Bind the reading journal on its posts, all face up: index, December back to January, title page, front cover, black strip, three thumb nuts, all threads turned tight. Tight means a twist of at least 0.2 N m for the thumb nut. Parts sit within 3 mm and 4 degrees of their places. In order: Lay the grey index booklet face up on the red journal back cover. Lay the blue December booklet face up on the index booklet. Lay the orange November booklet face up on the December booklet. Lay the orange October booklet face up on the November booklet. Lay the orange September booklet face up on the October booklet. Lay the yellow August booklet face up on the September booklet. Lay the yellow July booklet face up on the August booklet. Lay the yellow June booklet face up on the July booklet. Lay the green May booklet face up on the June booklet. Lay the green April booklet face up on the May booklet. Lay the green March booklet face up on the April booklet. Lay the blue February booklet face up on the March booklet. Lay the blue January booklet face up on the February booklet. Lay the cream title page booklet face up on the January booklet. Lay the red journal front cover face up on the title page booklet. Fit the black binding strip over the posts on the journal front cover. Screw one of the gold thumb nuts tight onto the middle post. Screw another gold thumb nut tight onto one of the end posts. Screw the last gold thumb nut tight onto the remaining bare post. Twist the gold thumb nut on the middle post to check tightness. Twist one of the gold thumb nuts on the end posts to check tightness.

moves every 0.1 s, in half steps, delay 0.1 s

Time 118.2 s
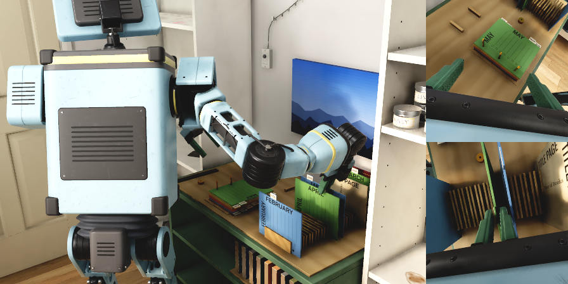C520 R582670578476591535583500556012e530617518 L495662664562570466452500412110e386620668

R500536500e497514505
R500518500e499510504
hold
hold
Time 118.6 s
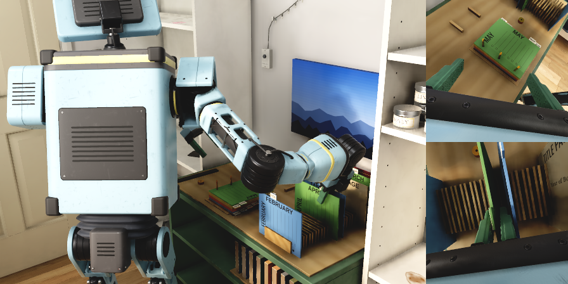C520 R582674578476591535583500556012e529619519 L495662664562570466452500412110e386620668

R500498500500500500488
hold
hold
hold
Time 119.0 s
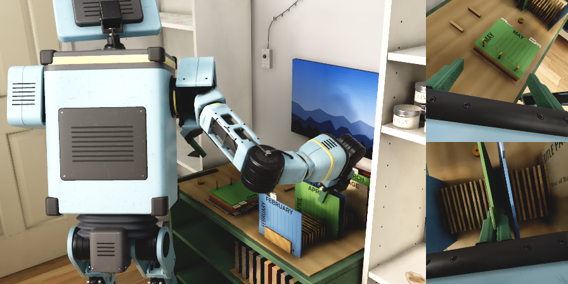C520 R582674578476591535583500556003e529619519 L495662664562570466452500412110e386620668

R497500505
R481500531
R463498556
R472498543
R490500516
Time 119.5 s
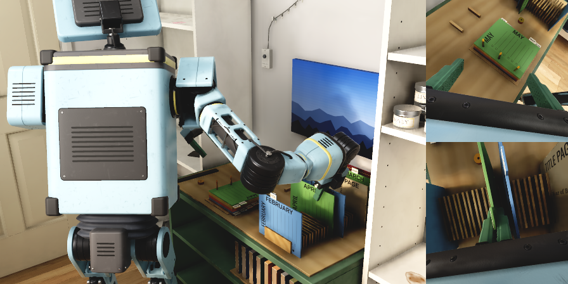C520 R577674586476591534583501556003e529620520 L495662664562570466452500412110e386620668

hold
hold
R500500500502500499510
R501500502502500499509
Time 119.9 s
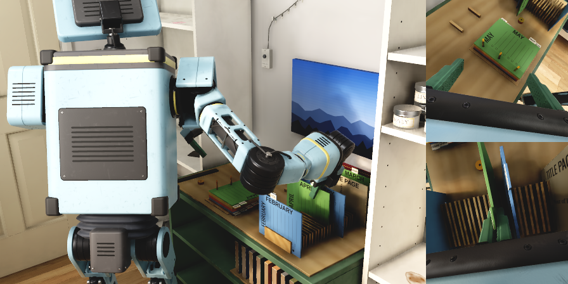C520 R576674586476591535583500556003e529620520 L495662664562570466452500412110e386620668

hold
hold
R503500495
R518500471
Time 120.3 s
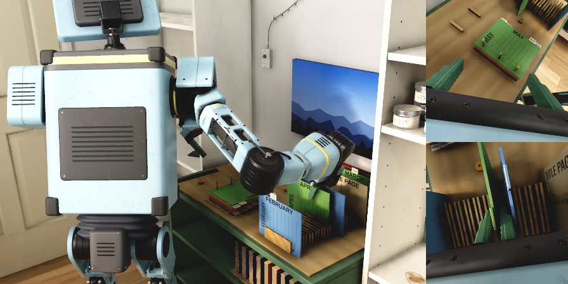C520 R577674586476590536583500556012e529620520 L495662664562570466452500412110e386620668

R534500449
R528500457
R513502481498500501488
hold
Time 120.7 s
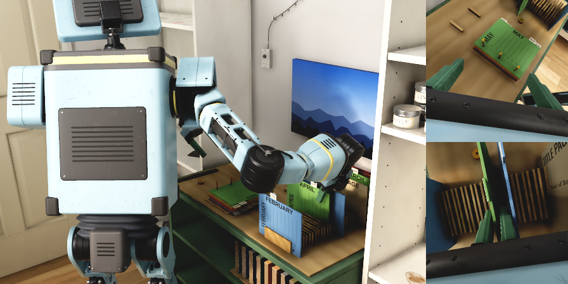C520 R582674578476590536583500556011e529618519 L495662664562570466452500412110e386620668

R500500500
R502500499499500498500
hold
Re503486495
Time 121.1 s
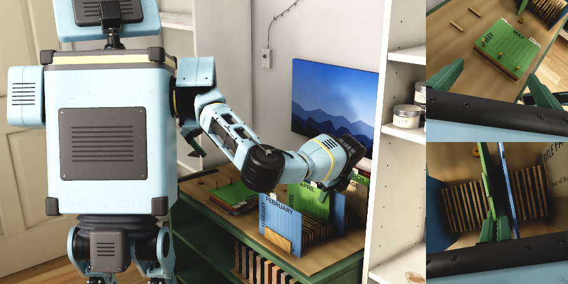C520 R582674578476590535583500556003e529618519 L495662664562570466452500412110e386620668

Re508470491
Re510464491
R499488503
R497464505e495502497
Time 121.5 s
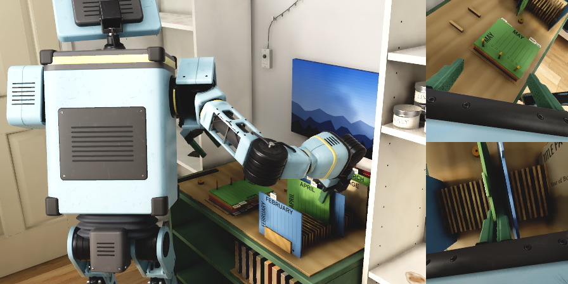C520 R582673578476591535583500556003e531612517 L495662664562570466452500412110e386620668

R492434515503500501500e491526505
R482404529510500505500e495516504
R474392544517502514500e508498504
R465394561521508527500
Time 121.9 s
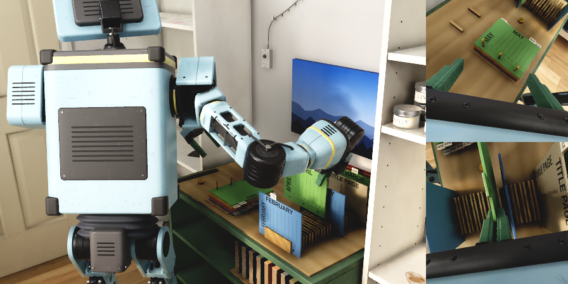C520 R578651586471586542584502555003e531614518 L495662664562570466452500412110e386620668

R465408574522514535500
R468428579523516539500
R470448577525518538500
R467464575523520539500
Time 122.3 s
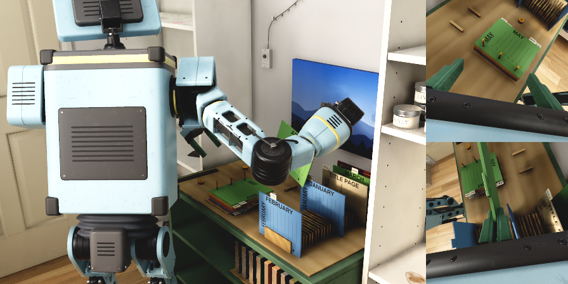C520 R570637602455566560587518545003e536616522 L495662664562570466452500412110e386620668

R460476567519520540500
R451486557513520542500
R439494547511520543500
R429496539511518543500
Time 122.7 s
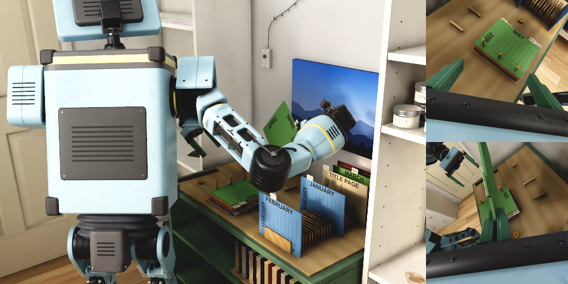C520 R561635613448547571585538536003e533622523 L495662664562570466452500412110e386620668

R418500532510518545500
R409506525508520544500
R402512516505522542500
R397516507503522541500
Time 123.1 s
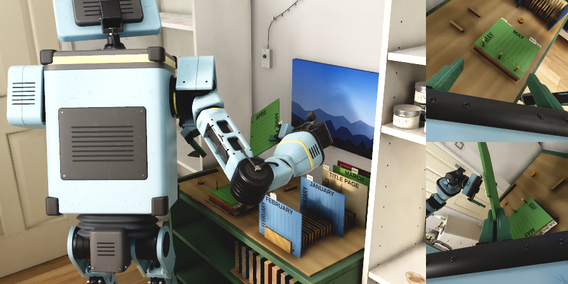C520 R541636619448526581573563527003e517629519 L495662664562570466452500412110e386620668

R396520502499524542500
R399526498496526539500
R408532494494528535500e361492485
R419540490493528536500
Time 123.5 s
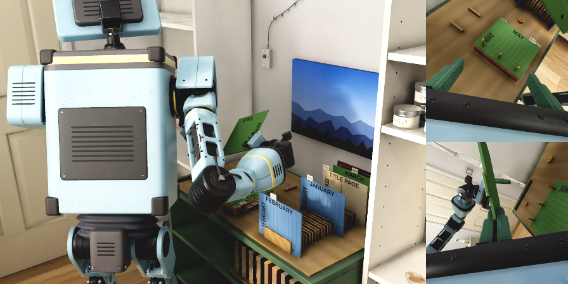C520 R517642619462512591552585510003e489629513 L495662664562570466452500412110e386620668

R435552487493528536500e384470497
R454566487493528536500e426458490
R475584489491526538500e473466488
R495600491492524540500e508490493
